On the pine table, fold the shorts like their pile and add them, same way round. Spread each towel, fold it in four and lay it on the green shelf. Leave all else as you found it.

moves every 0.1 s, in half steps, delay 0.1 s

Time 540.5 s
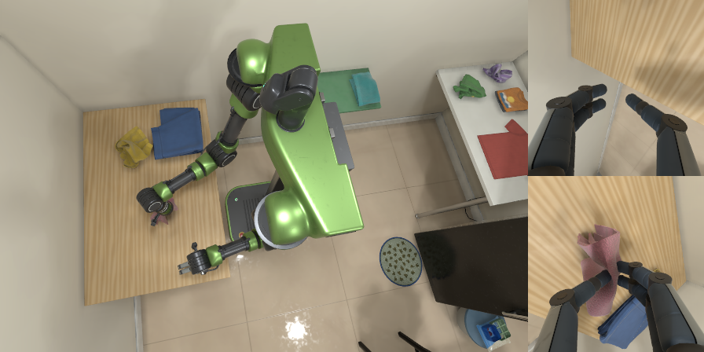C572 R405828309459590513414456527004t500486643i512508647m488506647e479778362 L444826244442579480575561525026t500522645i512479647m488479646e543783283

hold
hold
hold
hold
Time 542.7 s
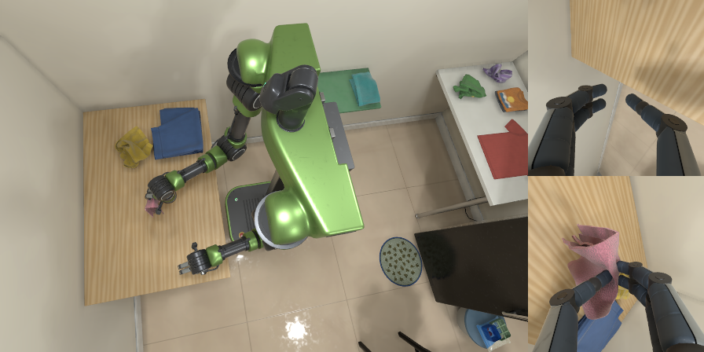C572 R402814320435575510426434513004t500487643i512508647m488507647e490782371 L444825244442579480575561525026t500522645i512479647m488479646e543783283

R488444574504482522500
R487444578501482516500
R487446580501482514500
R486448582501482514500
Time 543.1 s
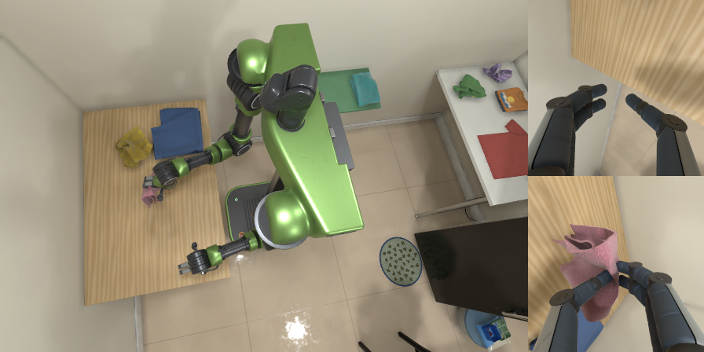C572 R399805331425566504434425504003t500487642i512508647m488507647e496784377 L444825244442579480575561525026t500522645i512479647m488479646e543783283

R486450584501482514500
R487454586501482514500
R487456586500482512500
R487460586500482512500
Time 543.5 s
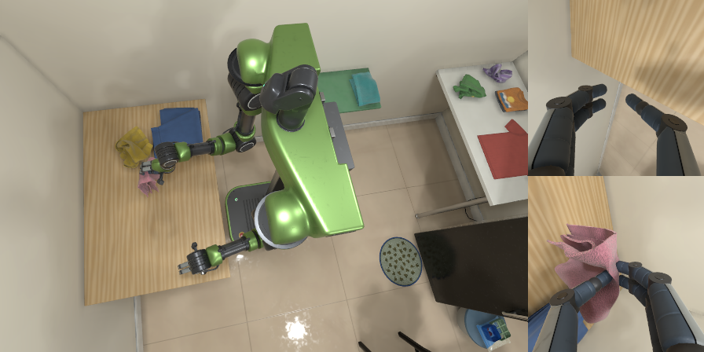C572 R396796346420560494440420497003t500487642i512507646m488507647e501784382 L444825244442579480575561525026t500522645i512479647m488479646e543783283

R486462584500484512500
R488468582500486512500
R489472576500488510500
R492480553502490508500
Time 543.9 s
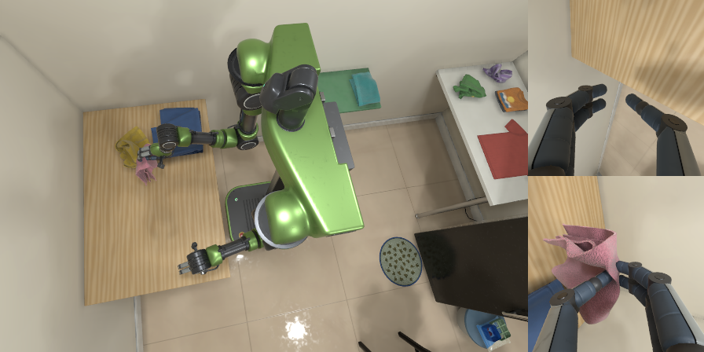C572 R394791359417555487446416492003t500487642i512507646m488507647e504785384 L444825244442579480575561525026t500522645i512479647m488479646e543783283

hold
hold
R502498502500500502500
R502498502
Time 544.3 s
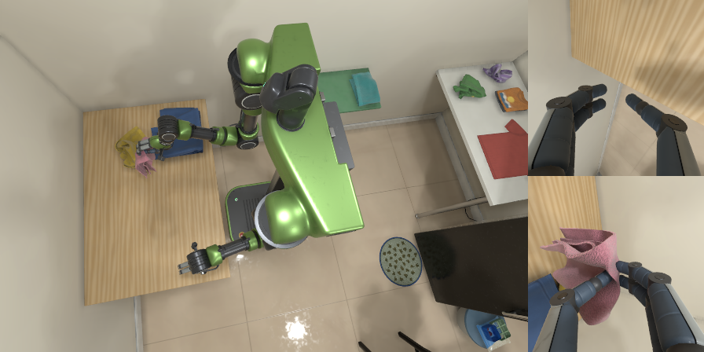C572 R393789364417553484448415490003t500487642i512507646m488507647e505785385 L444825244442579480575561525026t500522645i512479647m488479646e543783283

hold
hold
hold
hold
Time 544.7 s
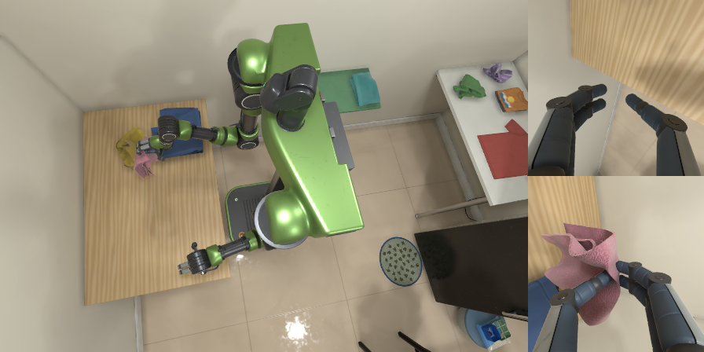C572 R393789364416553484448415490003t500487642i512507646m488507647e505785385 L444825244442579480575561525026t500522645i512479647m488479646e543783283

hold
hold
hold
hold
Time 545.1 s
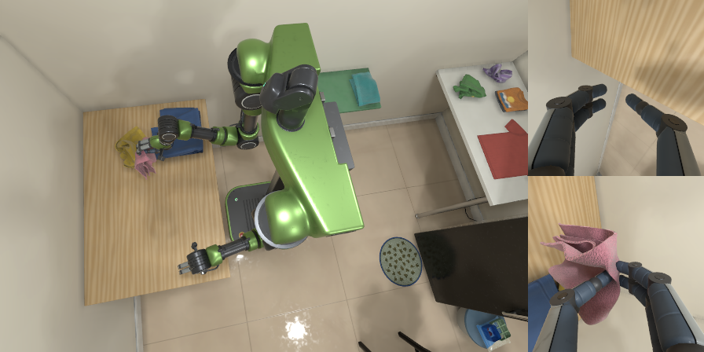C572 R393789364416553484448415490003t500487642i512507646m488507647e505785385 L444825244442579480575561525026t500522645i512479647m488479646e543783283

hold
hold
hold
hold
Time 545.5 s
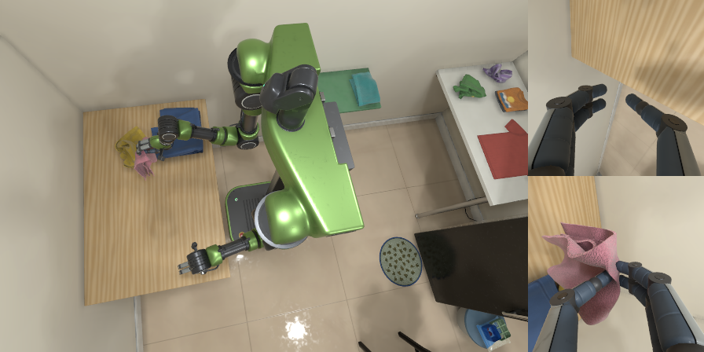C572 R393789364416553484448415490003t500487642i512507646m488507647e505785385 L444825244442579480575561525026t500522645i512479647m488479646e543783283

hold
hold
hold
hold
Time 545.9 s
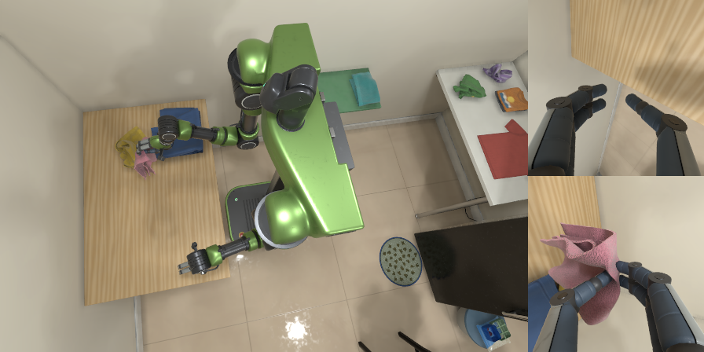C572 R393789364416553484448415490003t500487642i512507646m488507647e505785385 L444825244442579480575561525026t500522645i512479647m488479646e543783283

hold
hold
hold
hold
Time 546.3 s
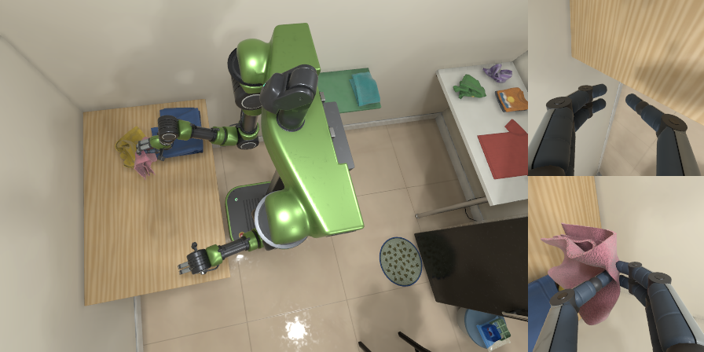C572 R393789364416553484448415490003t500487642i512507646m488507647e505785385 L444825244442579480575561525026t500522645i512479647m488479646e543783283

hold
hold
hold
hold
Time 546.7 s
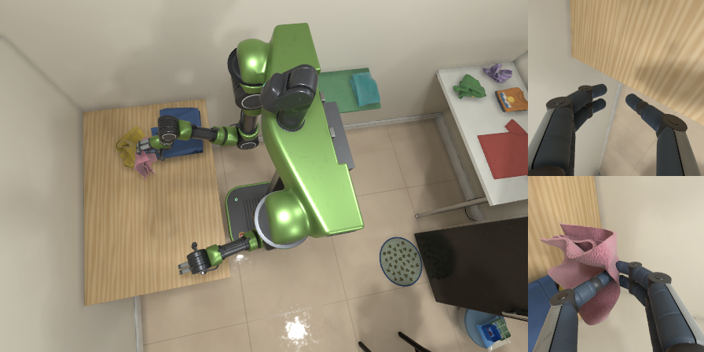C572 R393789364416553484448415490003t500487642i512507646m488507647e505785385 L444825244442579480575561525026t500522645i512479647m488479646e543783283

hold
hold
B499499496
B498498490
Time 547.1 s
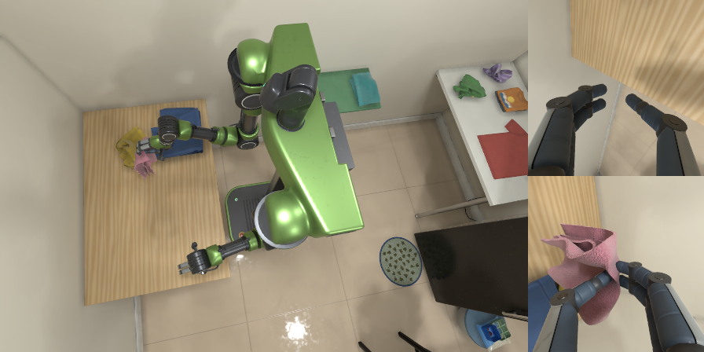C572 R393789364416553484448415490003t500487642i512507646m488507647e505785385 L444825244442579480575561525026t500522645i512479647m488479646e543783283

B496497483
B494496476
B492494469
B490493462
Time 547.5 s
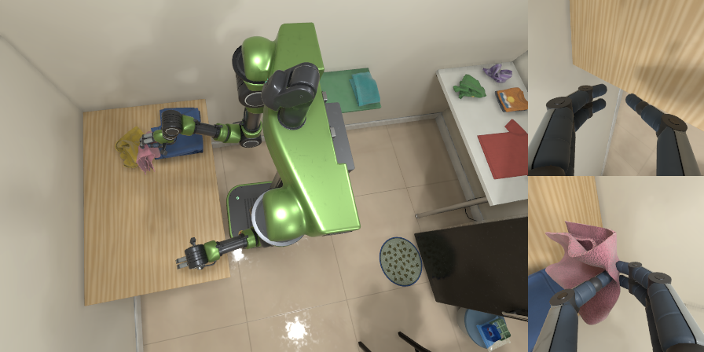C572 R396789373416553489448415493003t500487642i512507646m488507647e509785387 L441826251441579483576561521026t500522645i512479647m488479646e542783284

B488492456
L502498501 B487491450
B486490445
B485490440
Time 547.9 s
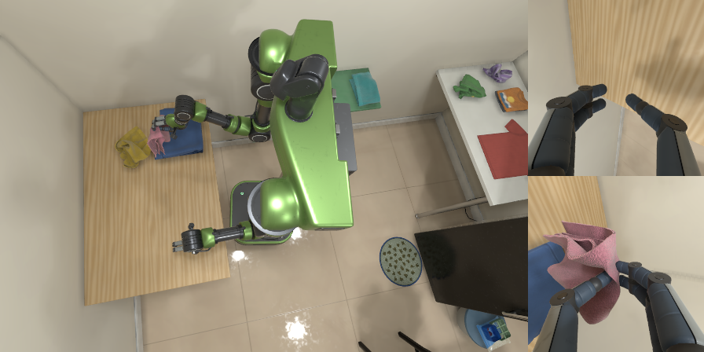C572 R407789396415553500447415500003t500487642i512507646m488507647e520785394 L435825268439579491578561511026t500522645i512479647m488479646e540783288

B483489435
B482488430
B481487426
R504498500 B480487422
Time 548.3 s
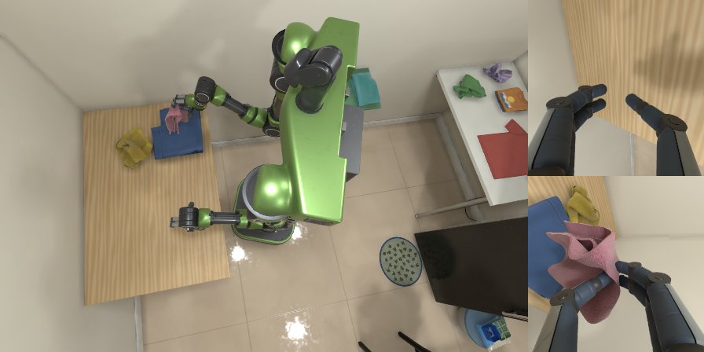C572 R428789426417553517448415510002t500487642i512506646m488507647e537785402 L431826295439579503579561496026t500522645i512479647m488479646e537783294

B478486419
B478485416
B478485415
B477486413
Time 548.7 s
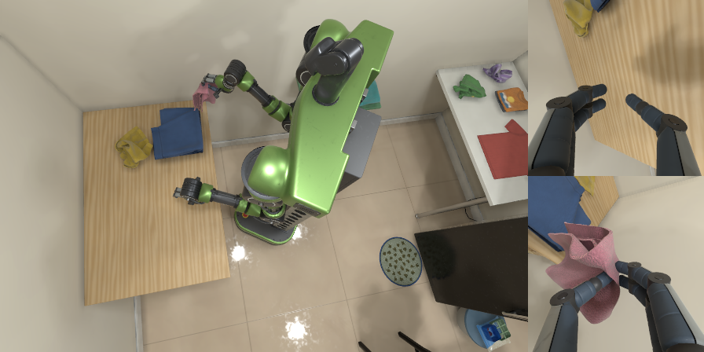C572 R461789456423553536452415522002t500487642i512506646m488507647e561785407 L433825328441579518576561477026t500522645i512479647m488479646e535783301

Rt500525487 B477486412
B477485412
B477485412
B477485413
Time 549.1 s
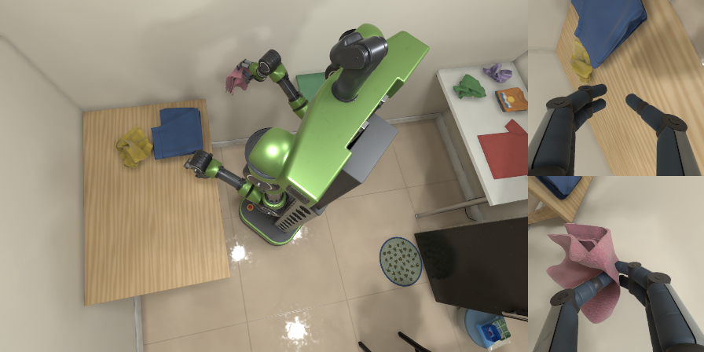C572 R502789478434553554459415533002t500488642i512506646m488507647e587785405 L443825362448579532567561459026t500522645i512479647m488479646e536783310

B477485414
B478486416
B479486418
R501498496500502500500 B480487421
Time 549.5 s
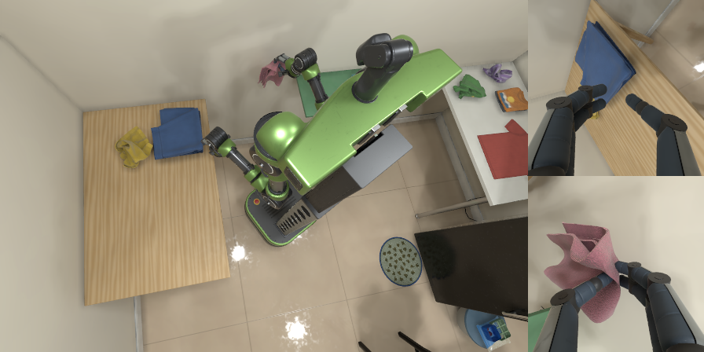C572 R548789490450553569469415542001t500488642i512506646m488507647e612785398 L461825391457579544555561443026t500522645i512479647m488479646e538783318

B480487425
B481488429
B483488433
B484489438
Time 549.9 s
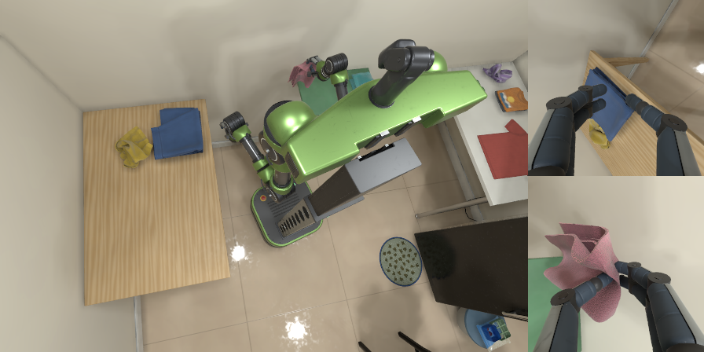C572 R588789490466553578479415548001t500488642i512506646m488507647e631785386 L483825413467579552541561433026t500522645i512479647m488479646e542783325

B485490443
B487491449
B489492454
B490493461
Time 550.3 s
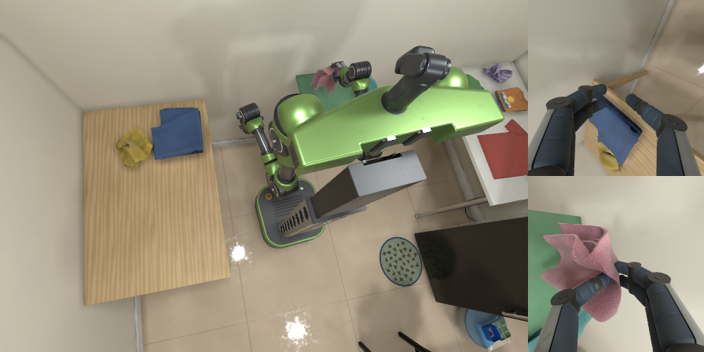C572 R615789485478553582486415551001t500488642i512506646m488507647e644785375 L499825424475579556531561428026t500522645i512479647m488479646e546783329

R498498498 B491494467
B493495474
B496497481
B497498488
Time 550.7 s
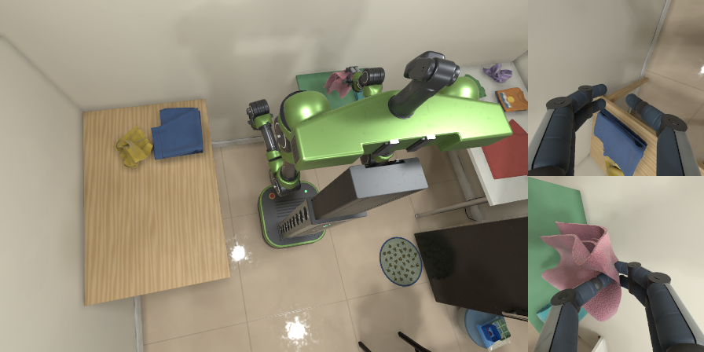C572 R634789479487553584492415552001t500488642i512506646m488507647e651785367 L512825431481579559523561425026t500522645i512479647m488479646e548783331

hold
hold
hold
hold
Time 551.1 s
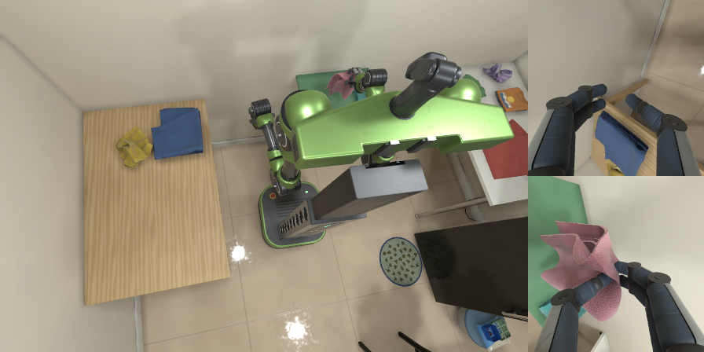C572 R636789478488553584492415552001t500488642i512506646m488507647e652785365 L514825432482579559522561424026t500522645i512479647m488479646e549783332

hold
hold
hold
hold
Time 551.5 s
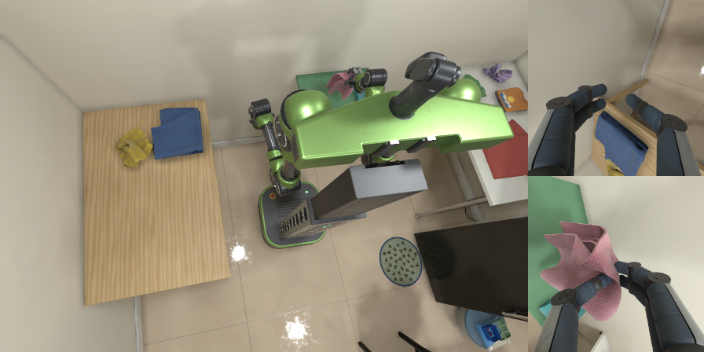C572 R636789478488553584492415552001t500488642i512506646m488507647e652785365 L514825431482579559522561424026t500522645i512479647m488479646e549783332

hold
hold
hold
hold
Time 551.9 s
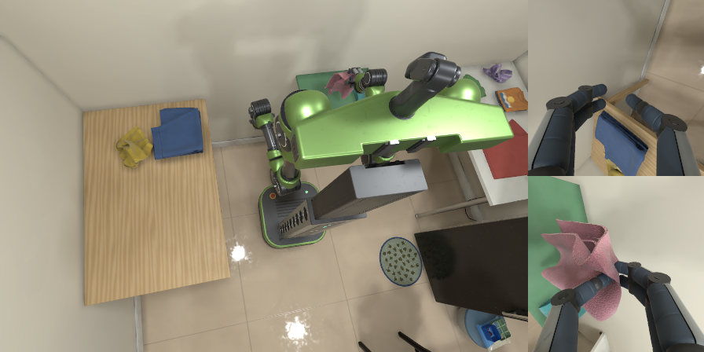C572 R636789478488553584492415552001t500488642i512506646m488507647e652785365 L514825431482579559522561424026t500522645i512479647m488479646e549783332

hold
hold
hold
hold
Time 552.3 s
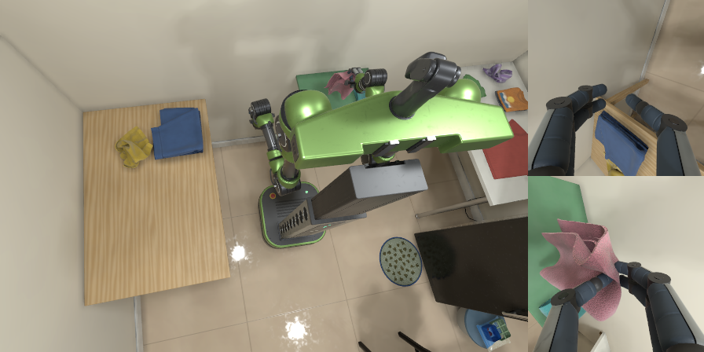C572 R636789478488553584492415552001t500488642i512506646m488507647e652785365 L514825431482579559522561424026t500522645i512479647m488479646e549783332

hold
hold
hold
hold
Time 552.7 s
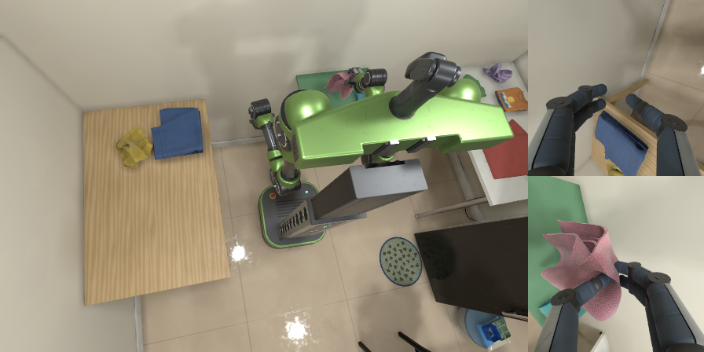C572 R636789478488553584492415552001t500488642i512506646m488507647e652785365 L514825431482579559522561424026t500522645i512479647m488479646e549783332

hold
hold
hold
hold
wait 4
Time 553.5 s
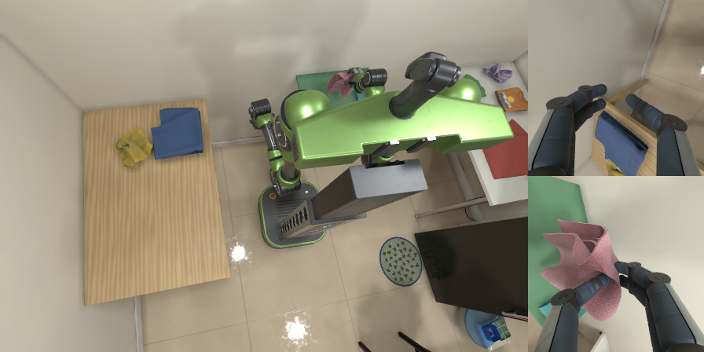C572 R636789478488553584492415552001t500488642i512506646m488507647e652785365 L514825431482579559522561424026t500522645i512479647m488479646e549783332

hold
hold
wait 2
R503498512500498500500
R507498527500496500500
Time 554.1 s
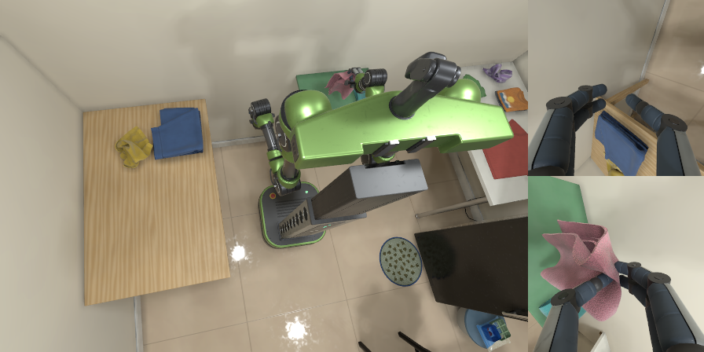C572 R636789478488553584492415552001t500488642i512506646m488507647e652785365 L514825431482579559522561424026t500522645i512479647m488479646e549783332

R508498541500494500500
R509500547500494500500
R510500551500494500500
R511500553498492500500
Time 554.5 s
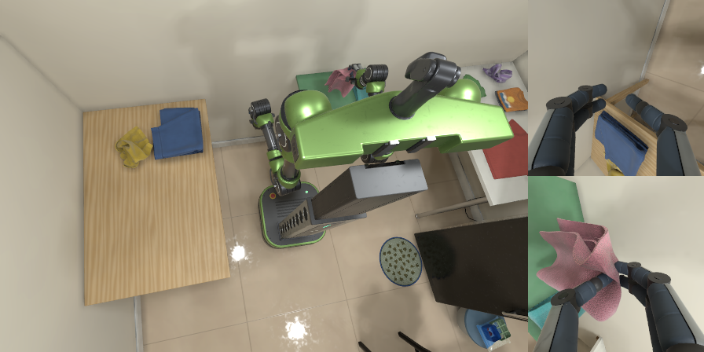C572 R637789485485553584491415552001t500488642i512506646m488507647e652784370 L514825432482579559522561424026t500522645i512479647m488479646e549783332

R511500553498492500500
R509500555498492500500
R510500557500492500500
R510500559500492500500
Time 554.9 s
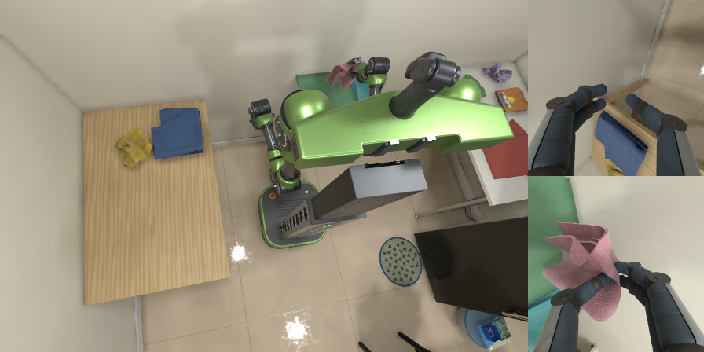C572 R638789494481554582488416552001t500488642i512506646m488507647e651783379 L514825431482579559522561424026t500522645i512479647m488479646e549783332

R510502559500492500500
R510502559498490500500
R509504562498490500500
R510504566498492499500
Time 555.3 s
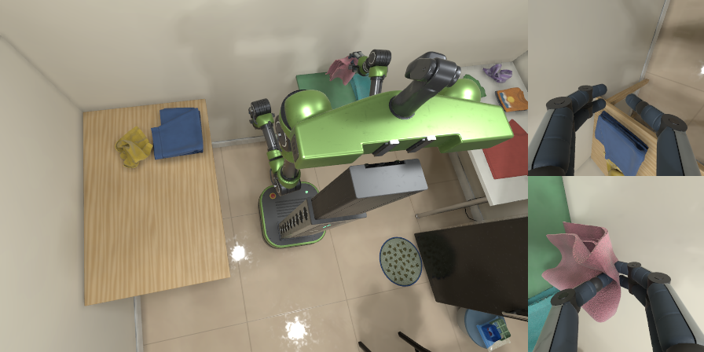C572 R640790504477554581486416552001t500488642i512506646m488507647e652782388 L514825431482579559522561424026t500522645i512479647m488479646e549783332

R511510569500492498500
R511514569500492498500
R509520562498492500500
R507526548498494500500
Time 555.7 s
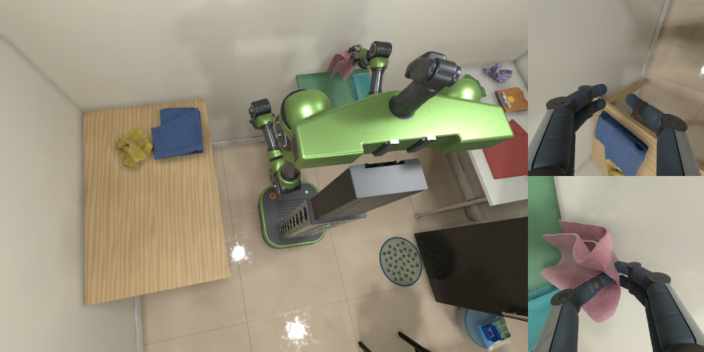C572 R641792514474555579483416552001t500488642i512506646m488507647e652778398 L514825431482579559522561424026t500522645i512479647m488479646e549783332

R506540523500496500500
R504552501502498500500
R502554483504500501500
R503548468
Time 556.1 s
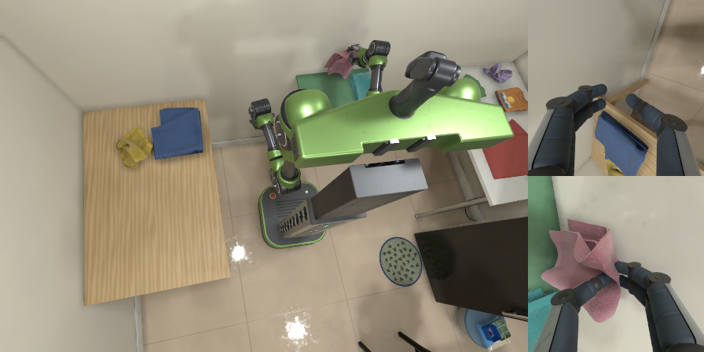C572 R642799520472555578482417552001t500488642i512506646m488507647e653777402 L514825432482579559522561424026t500522645i512479647m488479646e549783332

R502540456504502501500
R504534448
R503530446504502501500
R504528448504502501500
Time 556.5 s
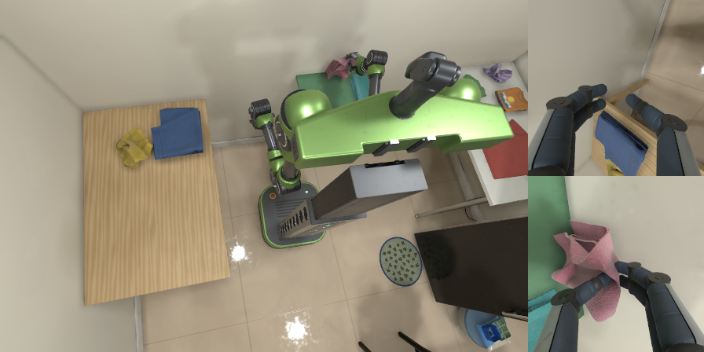C572 R643805513472553580483415550001t500488642i512506646m488507647e653780394 L514825431482579559522561424026t500522645i512479647m488479646e549783332

R504528450504502501500
R505528452504502501500
R503526454504502501500
R502522458504502501500
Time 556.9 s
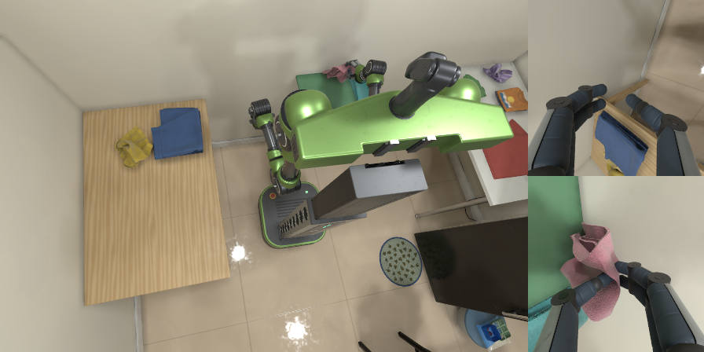C572 R643810505473551581484414549001t500488642i512506646m488507647e653782385 L514825431482579559522561424026t500522645i512479647m488479646e549783332

R501514471
R502508483
hold
hold
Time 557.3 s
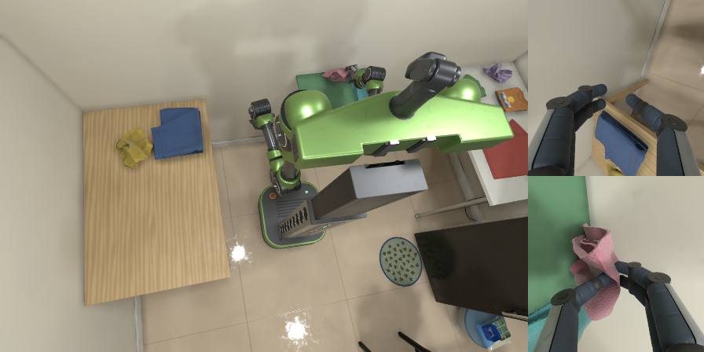C572 R644813501473550582484413548001t500489642i512506646m488507647e653784379 L514825431482579559522561424026t500522645i512479647m488479646e549783332

hold
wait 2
R499482504500502500500
R499468515498504500500
R502454526498504499500
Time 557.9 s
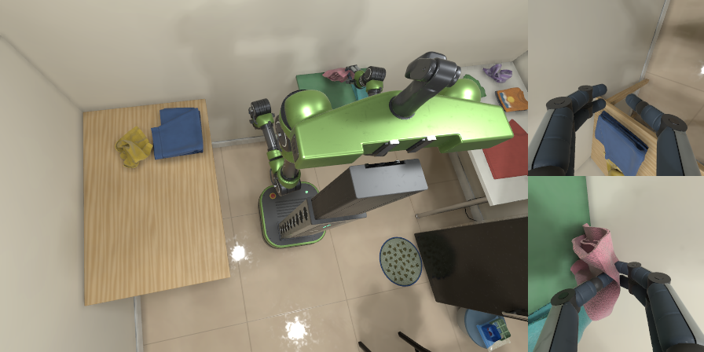C572 R644812501473550582485414548001t500489642i512506646m488507647e653784379 L514825431482579559522561424026t500522645i512479647m488479646e549783332

R504450532496504499500
R505448538495504497500
R504450542496506499500
R505452544496506499500
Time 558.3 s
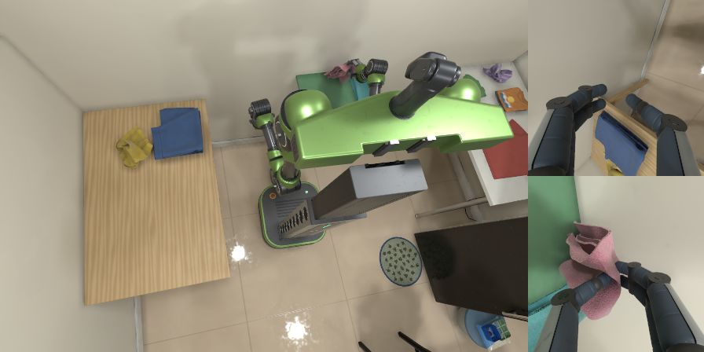C572 R644805506475552582485415550001t500488642i512506646m488507647e653782386 L514825431482579559522561424026t500522645i512479647m488479646e549783332

R505456548496508499500
R506462550496508499500
R506468552496508499500
R506472552498508499500
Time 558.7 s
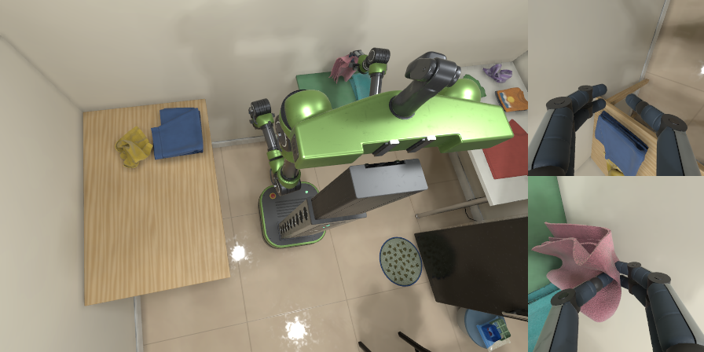C572 R645799513478554581486416552001t500488642i512506646m488507647e653779395 L514825431482579559522561424026t500522645i512479647m488479646e549783332

R507478546498508499500
R506486532
hold
hold
